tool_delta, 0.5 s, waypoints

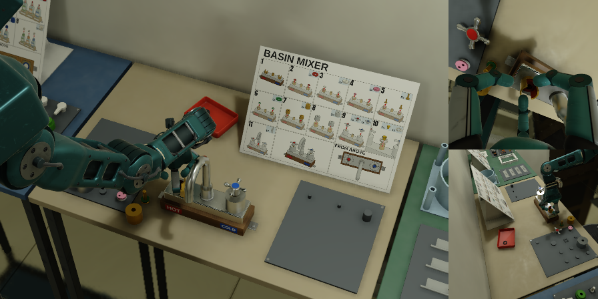R -121 1308 1116, 0 100 0, 92 0 -39, 37, tips 0 -27 136, 23 14 136, -23 13 136. Base. Camera 1383, 0 73 68, 100 0 0

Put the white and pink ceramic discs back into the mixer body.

R490492455500500510501t500500500i500501500m500500500
